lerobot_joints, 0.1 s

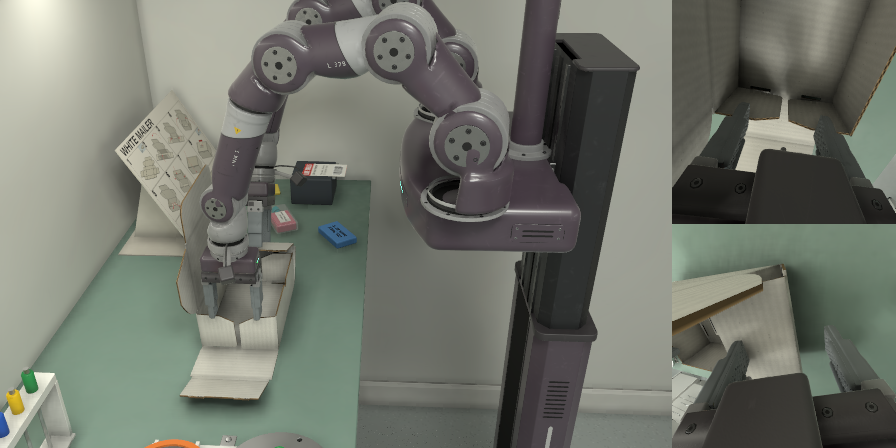R joints 5 42 51 68 52 32 -53, 444 -129 940, 0 43 -90, 0 -90 -43, 83. L joints -10 40 47 73 -1 20 -80, 445 120 938, 1 0 -100, -100 1 -1, 71. Torso joints 886. Base. Camera 178 1079 1650, 7 -87 -48, -100 -7 -2
{"right_j1.pos": 5.1, "right_j2.pos": 41.5, "right_j3.pos": 50.8, "right_j4.pos": 68.4, "right_j5.pos": 52.1, "right_j6.pos": 32.5, "right_j7.pos": -52.5, "right_grip.pos": 88, "left_j1.pos": -10.1, "left_j2.pos": 40.5, "left_j3.pos": 46.7, "left_j4.pos": 72.6, "left_j5.pos": -0.9, "left_j6.pos": 19.7, "left_j7.pos": -79.8, "left_grip.pos": 75, "t1.pos": 885.5, "forward.pos": 0.0, "left.pos": 0.0, "turn_left.pos": 0.0}

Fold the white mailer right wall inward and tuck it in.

{"right_j1.pos": 0.7, "right_j2.pos": 42.4, "right_j3.pos": 50.9, "right_j4.pos": 67.7, "right_j5.pos": 54.1, "right_j6.pos": 30.6, "right_j7.pos": -50.4, "right_grip.pos": 78, "left_j1.pos": -9.9, "left_j2.pos": 42.1, "left_j3.pos": 46.4, "left_j4.pos": 71.6, "left_j5.pos": -0.3, "left_j6.pos": 20.2, "left_j7.pos": -80.3, "left_grip.pos": 76, "t1.pos": 884.9, "forward.pos": 0.0, "left.pos": 0.0, "turn_left.pos": 0.0}
